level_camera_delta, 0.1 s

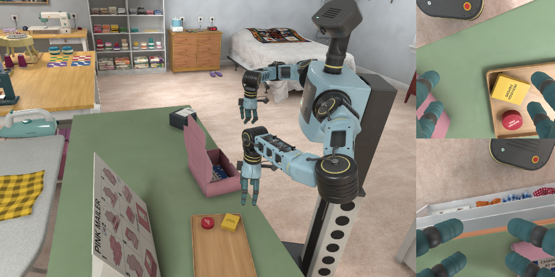R 214 625 1284, 0 100 0, 13 0 -99, 37, tips 18 -27 111, 19 27 111, -19 26 111, -19 -26 111. L 168 674 827, 0 100 1, -6 1 -100, 93, tips 19 54 131, 19 -55 131, -19 -55 131, -19 55 131. Base. Camera 1655, 2 49 87, 100 -4 0

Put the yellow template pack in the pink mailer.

R500500500500500500500t500500500i500500500m500500499r500500500 L467525455499529500497t500499500i500502500m500502500r500498500
